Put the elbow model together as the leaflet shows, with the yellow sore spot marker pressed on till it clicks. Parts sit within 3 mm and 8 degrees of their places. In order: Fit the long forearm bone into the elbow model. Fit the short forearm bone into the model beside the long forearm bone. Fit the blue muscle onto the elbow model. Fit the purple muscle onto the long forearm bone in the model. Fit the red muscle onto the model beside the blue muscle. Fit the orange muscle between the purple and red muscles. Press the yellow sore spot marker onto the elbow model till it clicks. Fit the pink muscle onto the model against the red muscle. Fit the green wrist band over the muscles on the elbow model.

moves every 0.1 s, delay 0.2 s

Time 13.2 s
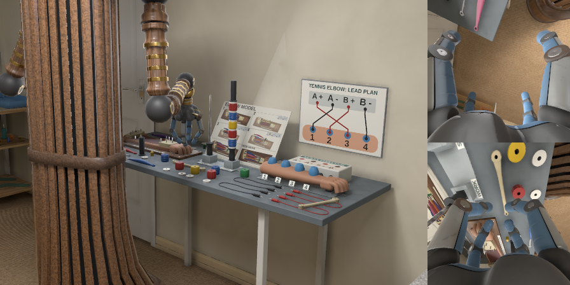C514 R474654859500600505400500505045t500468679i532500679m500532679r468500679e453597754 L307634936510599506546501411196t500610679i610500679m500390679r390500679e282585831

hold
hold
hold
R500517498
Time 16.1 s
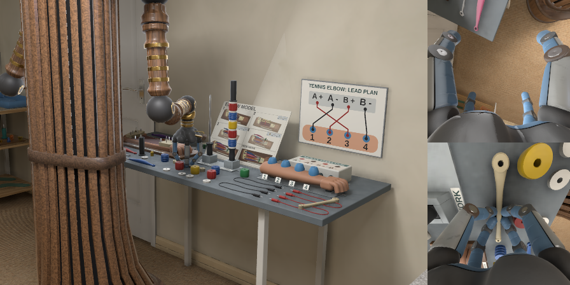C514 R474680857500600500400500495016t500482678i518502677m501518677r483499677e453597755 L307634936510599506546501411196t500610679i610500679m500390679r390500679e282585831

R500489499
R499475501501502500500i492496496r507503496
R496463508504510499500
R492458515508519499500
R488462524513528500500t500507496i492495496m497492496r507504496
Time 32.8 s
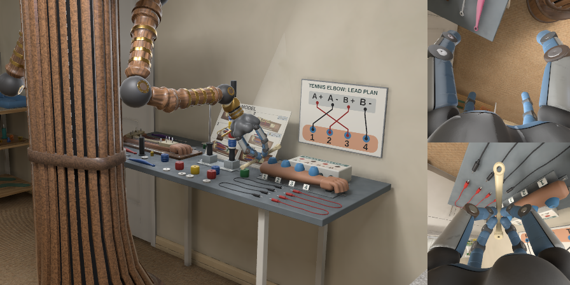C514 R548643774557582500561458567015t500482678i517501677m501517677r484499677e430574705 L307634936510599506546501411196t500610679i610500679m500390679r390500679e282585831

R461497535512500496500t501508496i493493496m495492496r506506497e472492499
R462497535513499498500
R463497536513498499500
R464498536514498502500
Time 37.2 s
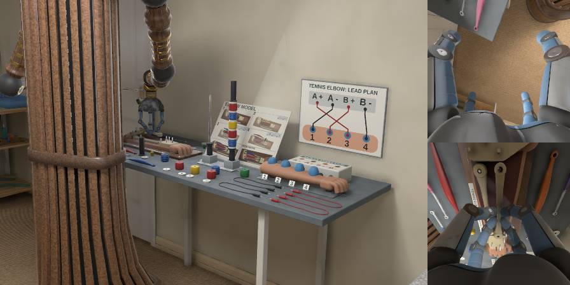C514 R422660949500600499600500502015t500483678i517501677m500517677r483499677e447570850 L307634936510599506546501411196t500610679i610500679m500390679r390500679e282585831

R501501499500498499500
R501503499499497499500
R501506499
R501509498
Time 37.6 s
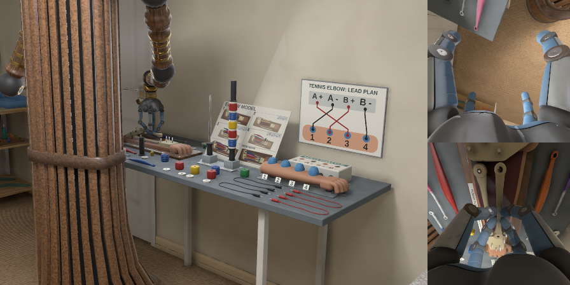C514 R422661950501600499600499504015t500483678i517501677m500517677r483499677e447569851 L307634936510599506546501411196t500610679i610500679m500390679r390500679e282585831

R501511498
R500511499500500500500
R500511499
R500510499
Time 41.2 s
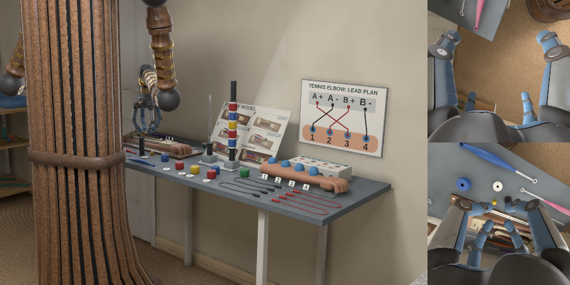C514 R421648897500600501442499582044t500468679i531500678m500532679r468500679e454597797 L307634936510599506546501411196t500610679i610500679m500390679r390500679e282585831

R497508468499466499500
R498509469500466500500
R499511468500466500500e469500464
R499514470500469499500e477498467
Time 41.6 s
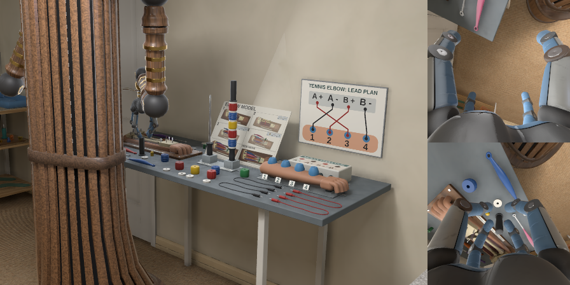C514 R420651884500600500411500546044t500468679i531500678m500532679r468500679e443599784 L307634936510599506546501411196t500610679i610500679m500390679r390500679e282585831

R499518473500472499500
R500515481500480499500
hold
R501500498500499499500
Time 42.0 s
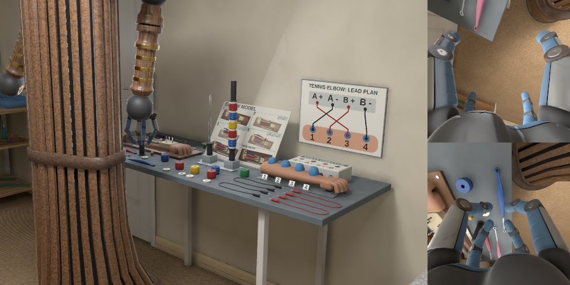C514 R418659871499600500400499496044t500468679i531500678m500532679r468500679e429598767 L307634936510599506546501411196t500610679i610500679m500390679r390500679e282585831

hold
R500500498
R501510498
R501525498
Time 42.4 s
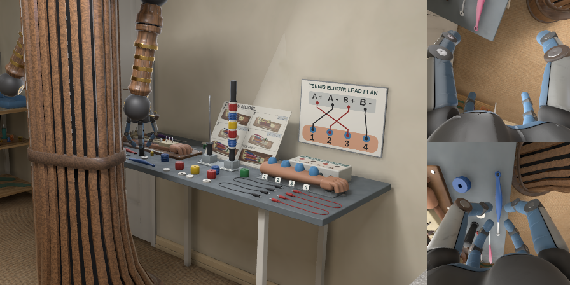C514 R419659870500600500400500492044t500468679i531500678m500532679r468500679e429598766 L307634936510599506546501411196t500610679i610500679m500390679r390500679e282585831

R501534498
R501535498
R501530499
R501522499
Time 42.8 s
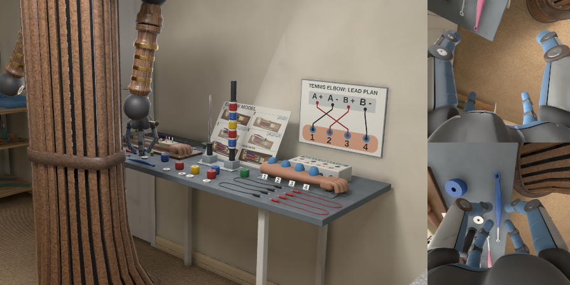C514 R419671870500600500400500492044t500468679i531500678m500532679r468500679e430598766 L307634936510599506546501411196t500610679i610500679m500390679r390500679e282585831

R501512499
hold
R500500498
hold
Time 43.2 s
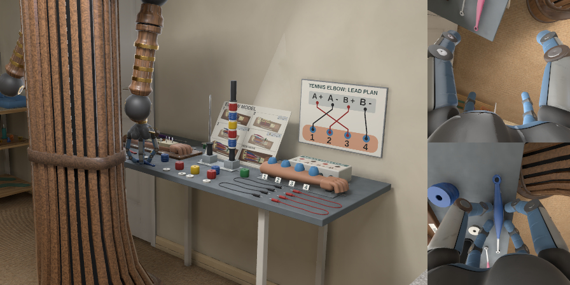C514 R419679870500600500400500493044t500468679i531500678m500532679r468500679e430598767 L307634936510599506546501411196t500610679i610500679m500390679r390500679e282585831

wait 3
R501499499
hold
hold
Rt500501500
Rt500505500i496500500m500496500r505500500
hold
Rt500505500i496500500m500495500r505500500
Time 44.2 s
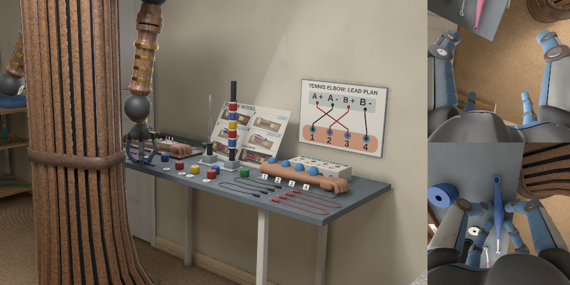C514 R419679870500600500400500493044t500469679i531500678m500532679r468500679e430598766 L307634936510599506546501411196t500610679i610500679m500390679r390500679e282585831

Rt500505500i496500500m500495500r505500500
Rt500501500i496500500m500498500r505500500
Rt500502499i499500499m500498499r502500499
Rt500505498i494499497m500493497r506500497
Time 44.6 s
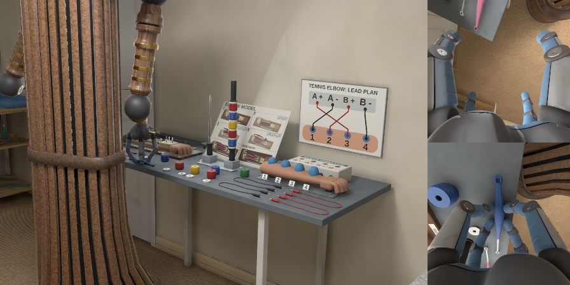C514 R419679870500600500400500493034t500474679i527501679m500528679r473500679e430598766 L307634936510599506546501411196t500610679i610500679m500390679r390500679e282585831

Rt500508496i490499495m500489495r510500494
Rt500508496i489499495m500488494r511500494
Rr510501495
Rr508502496
Ri490498495
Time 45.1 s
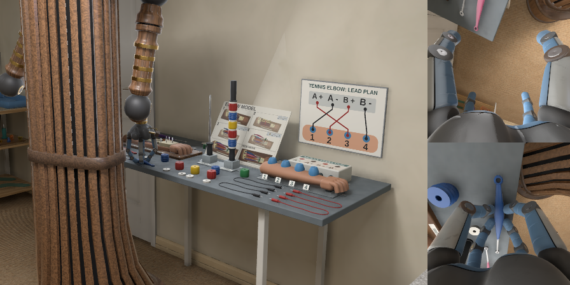C514 R419679870500600500400500493030t500476678i526501678m501526678r477499677e430598766 L307634936510599506546501411196t500610679i610500679m500390679r390500679e282585831

Rm498491496
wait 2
R501492499r508503497
R501481499e496499500
R502469502
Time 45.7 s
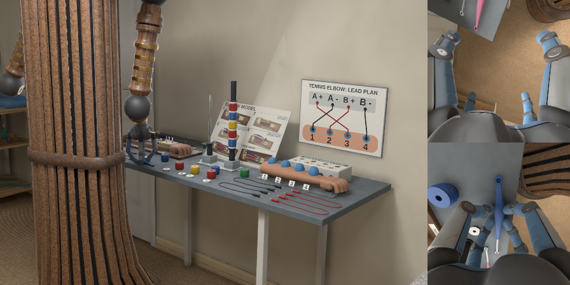C514 R419678870500600500400500493030t500476678i525501678m501526678r477499677e430598766 L307634936510599506546501411196t500610679i610500679m500390679r390500679e282585831

R505460506
R510456513501500500500i491496496m497490496r508504496
R514457519502500500500
R518461524506500500500
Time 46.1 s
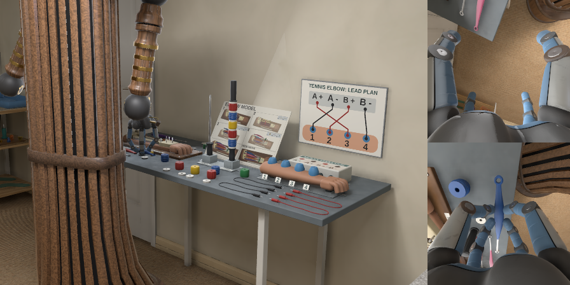C514 R421664872500600501400500493030t500476678i525501678m501526678r477499678e430597767 L307634936510599506546501411196t500610679i610500679m500390679r390500679e282585831

R520466527511500500500
R522470529515500500500
R523474531518500500500
R524478533520500500500
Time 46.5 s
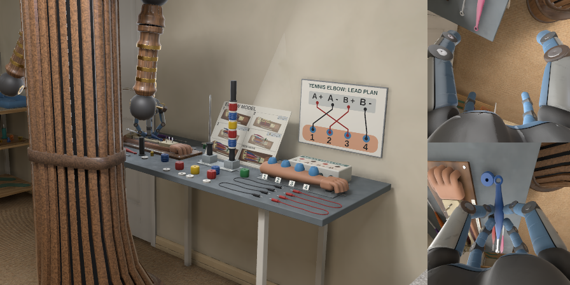C514 R430646885501599516400502493030t500476678i525501678m501526678r477499678e434598772 L307634936510599506546501411196t500610679i610500679m500390679r390500679e282585831

R526481535521500499500e491499492
R528484536521500499500
R528487536521501500500
R525490534520501500500i490496495m496490495r508505496
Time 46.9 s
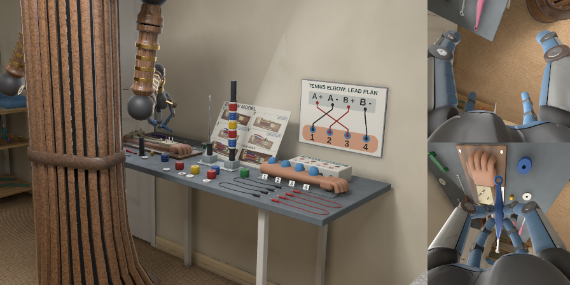C514 R442638902502590544400505493030t500476678i525501678m501526678r477499678e432598769 L307634936510599506546501411196t500610679i610500679m500390679r390500679e282585831

R523493530517500499500
R516496520511500499500
R507499508
hold
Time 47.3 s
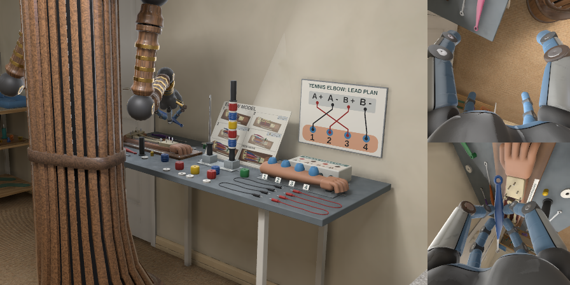C514 R451634916503577563400508495030t500476678i525501678m501526678r477500678e433598770 L307634936510599506546501411196t500610679i610500679m500390679r390500679e282585831

hold
Rt501507496i491495495m495490495
hold
hold
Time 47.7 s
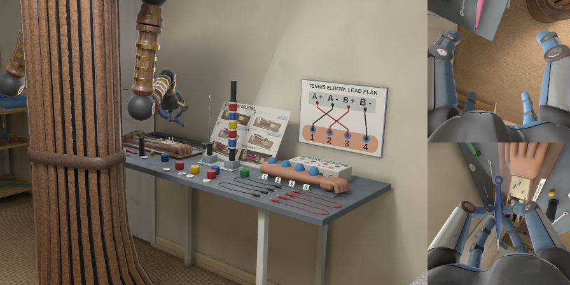C514 R452634916503577564400508495030t500476678i525501677m501526678r477500678e433598769 L307634936510599506546501411196t500610679i610500679m500390679r390500679e282585831

B501503500
B503510500
B506517500
Rt501507497i491494496m495490495r507506496 B509524500
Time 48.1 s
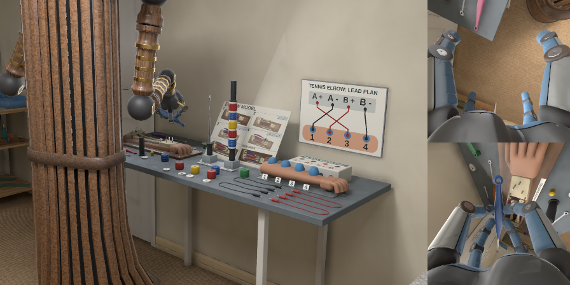C514 R451634917503577564400507495030t500476678i525501677m501526678r476499678e431598771 L306634937509599506546501411196t500610679i610500679m500390679r390500679e281585832

B511530501
B513535501
B515540501
B517545500
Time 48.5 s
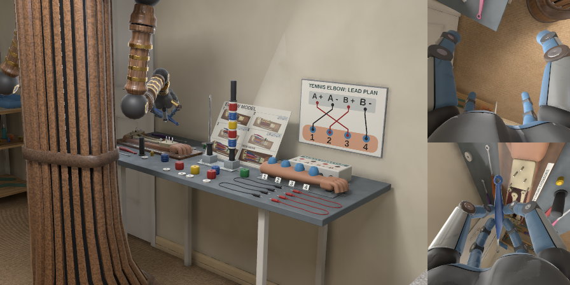C514 R440634927503577564400508495030t500476678i525500677m501525678r476500678e421598780 L296634946510599506546501411196t500610679i610500679m500390679r390500679e271585842

B518549500
R500499499 B519552501
B521554501
B522556501
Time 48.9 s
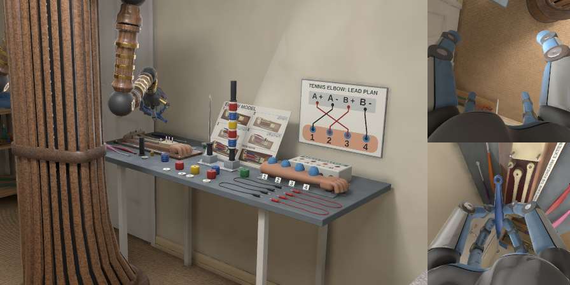C514 R423634942503577564400508495030t500476678i525500677m501525678r476500678e405598796 L279634962510599506546501411196t500610679i610500679m500390679r390500679e254585857

B521557501
B521558501
Rt501507497m494490495 B521557500
B521556500
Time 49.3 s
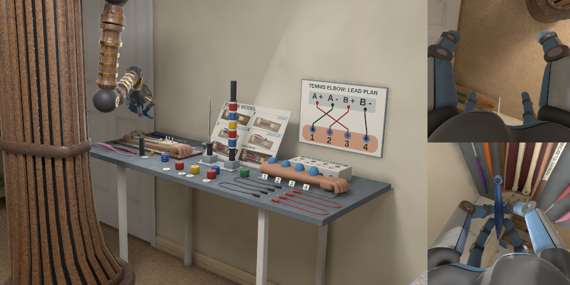C514 R403634961503577564400508495030t500476678i525500677m501525678r476500678e385598814 L258634980510599506547501412196t500610679i610500679m500390679r390500679e234585875

B520554501
Rt501507496m494490495 B519551501
B518547501
B517543501
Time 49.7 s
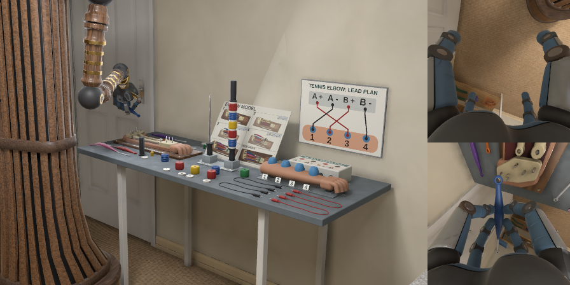C514 R384634978503577564400508495030t500476678i525500677m500525678r476500678e366598832 L239634997510599506547501412196t500610679i610500679m500390679r390500679e215585892

B515539501
B512534500
B510528500
B508521500
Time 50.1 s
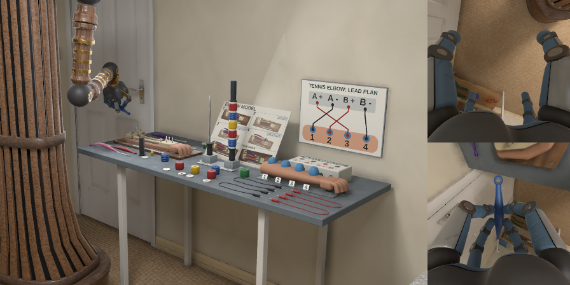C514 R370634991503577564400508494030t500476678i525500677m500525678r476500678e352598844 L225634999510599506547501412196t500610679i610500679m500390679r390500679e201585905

B506515500
B503509500
hold
hold
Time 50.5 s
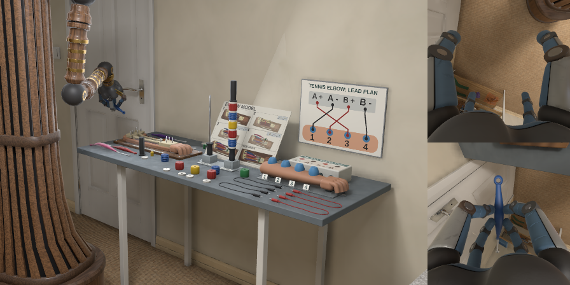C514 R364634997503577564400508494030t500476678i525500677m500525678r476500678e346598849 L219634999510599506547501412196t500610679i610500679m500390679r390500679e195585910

R506500495498511509500t501507497i491493496
R512502494495522517500t501507497
R515503493493528521500t501507497
R517504492491532523500t501507497
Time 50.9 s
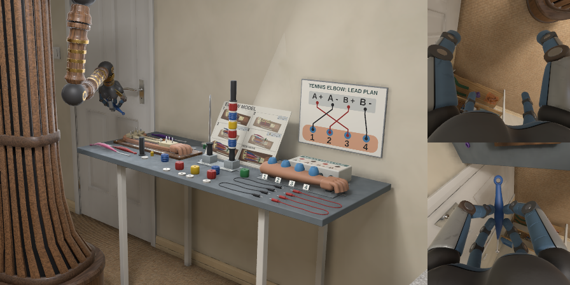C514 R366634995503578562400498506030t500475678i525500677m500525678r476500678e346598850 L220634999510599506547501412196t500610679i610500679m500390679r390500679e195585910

R520504491491535523500t501508497
R521504489492536522500t501508497
R522504488492536521500t501508496
R524504488491536520500t501507496
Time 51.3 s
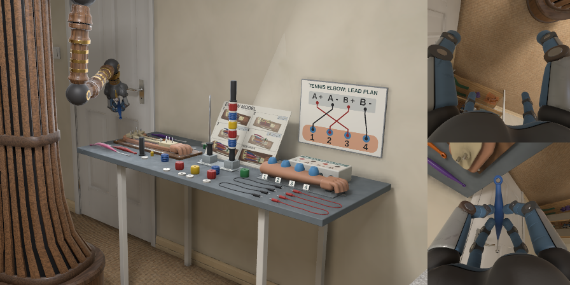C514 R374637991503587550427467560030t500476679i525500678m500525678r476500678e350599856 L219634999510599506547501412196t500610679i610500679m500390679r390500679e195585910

R525505488491537518500t501507496
R525505489491538517500t501507496
R524506488491539516500t501508497
R524505488491539514500t501508497
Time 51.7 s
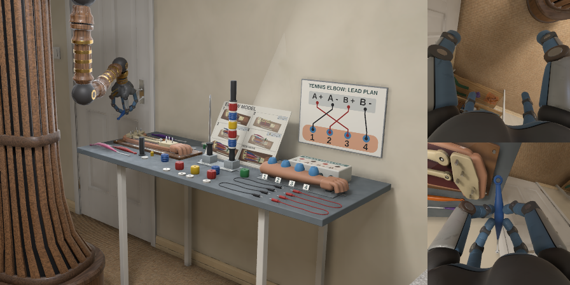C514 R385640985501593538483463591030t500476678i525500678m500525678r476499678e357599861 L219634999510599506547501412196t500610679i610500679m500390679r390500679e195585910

R524505488492540513500t501508496
R524506489492540512500t501507496
R524507489491540510500t501507496
R524507489491541509500t501507496
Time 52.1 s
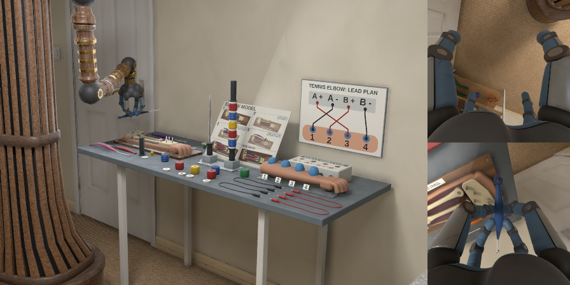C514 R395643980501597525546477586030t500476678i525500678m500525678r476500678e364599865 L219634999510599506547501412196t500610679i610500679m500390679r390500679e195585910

R525508489491541507500t501508496
R526510489491541506500t501508497
R527513489492541505500t501508497r507506497
R527515489492540503500t501507496e520496510
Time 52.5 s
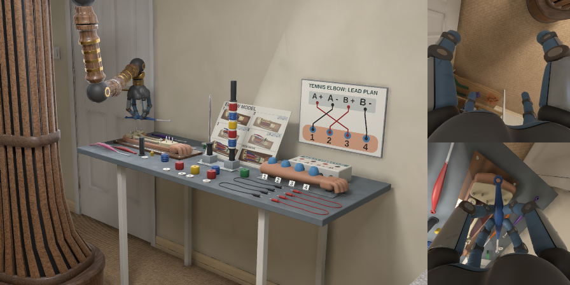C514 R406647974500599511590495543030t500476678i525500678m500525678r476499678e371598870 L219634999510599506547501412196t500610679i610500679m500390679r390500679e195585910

R523520491493533501500t501507496
R518523493495523501500t501507496
R507515496498512500500t501508496
Rt501508496
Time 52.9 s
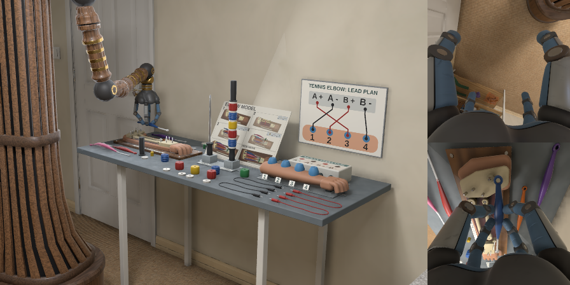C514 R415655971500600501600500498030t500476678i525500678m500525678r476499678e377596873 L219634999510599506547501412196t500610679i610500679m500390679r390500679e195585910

R500499499t501507496
Rt501507496
Rt501507497
Rt501508497m494490495
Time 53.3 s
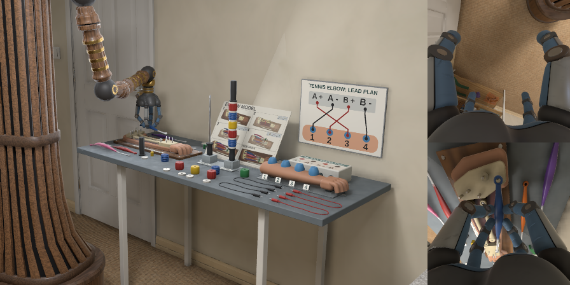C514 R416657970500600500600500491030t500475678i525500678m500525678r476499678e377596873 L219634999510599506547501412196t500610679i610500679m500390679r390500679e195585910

Rt501508497
R501499500t501508496
Rt501508496
Rt501508496
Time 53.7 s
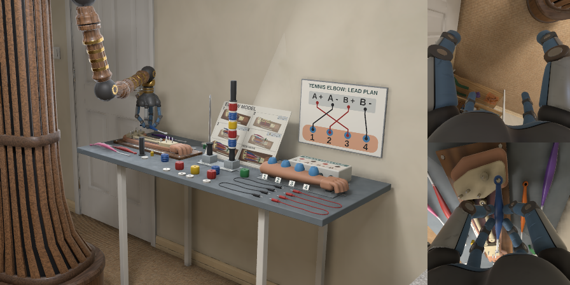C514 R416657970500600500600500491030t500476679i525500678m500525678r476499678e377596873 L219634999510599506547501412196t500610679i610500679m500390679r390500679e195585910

Rt501507496
Rt501507496
R500501498500499500500t501507496
R499503498500498500500t501508496
R499506498500498500500t501508496
R500510498t501508497
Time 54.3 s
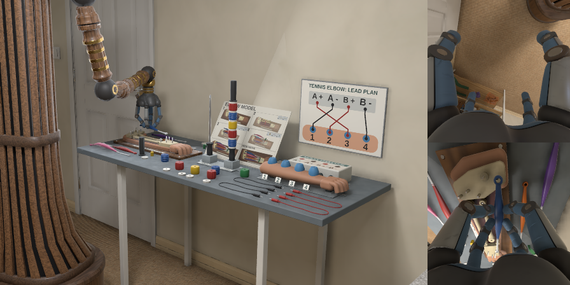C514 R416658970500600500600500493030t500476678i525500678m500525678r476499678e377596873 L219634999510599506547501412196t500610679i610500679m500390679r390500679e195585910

R500513499t501508497
R500514499t501508496
R501510499t501508496
Rt501508496
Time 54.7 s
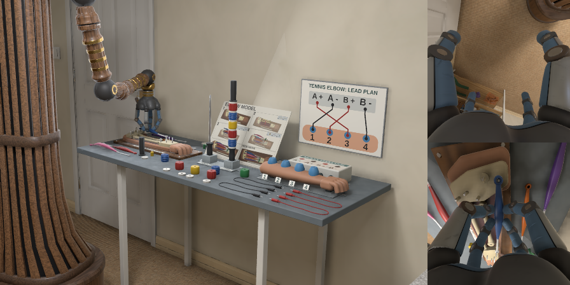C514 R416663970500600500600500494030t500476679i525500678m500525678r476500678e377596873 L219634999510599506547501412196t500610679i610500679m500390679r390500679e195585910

R500500499t501507496
Rt501507496
Rt501508496
Rt501508496
